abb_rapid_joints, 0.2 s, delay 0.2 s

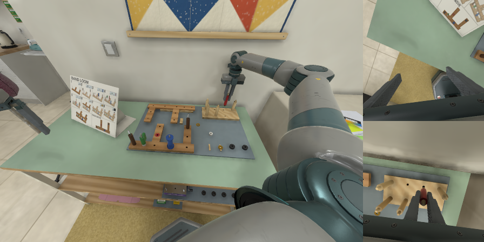R joints 98 66 -101 66 -86 88 -148, 612 -654 124, 0 0 -100, -53 -85 0, 19. L joints 107 49 -95 92 102 -97 43, 632 335 252, 0 0 -100, 0 -100 0, 128. Torso joints 659. Base. Head -28 43. Camera 126 -40 589, 64 -34 -69, -47 -88 0
T_ROB_R: MoveAbsJ [97.6,65.9,-100.8,65.7,-85.5,87.6,-148.3], vmax, fine, tool0;
T_ROB_R: g_MoveTo 18.8;
T_ROB_L: MoveAbsJ [107.2,48.7,-95.3,91.5,101.6,-97.4,43.1], vmax, fine, tool0;
T_ROB_L: g_MoveTo 128.0;
Set_torso [658.6];
Set_base [0.0,0.0,0.0];
Set_head [-28.0,43.3];

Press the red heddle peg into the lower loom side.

T_ROB_R: MoveAbsJ [106.2,64.9,-100.2,73.5,-84.7,96.3,-139.3], vmax, fine, tool0;
T_ROB_R: g_MoveTo 0.0;
T_ROB_L: MoveAbsJ [107.1,48.7,-95.3,91.5,101.5,-97.3,43.1], vmax, fine, tool0;
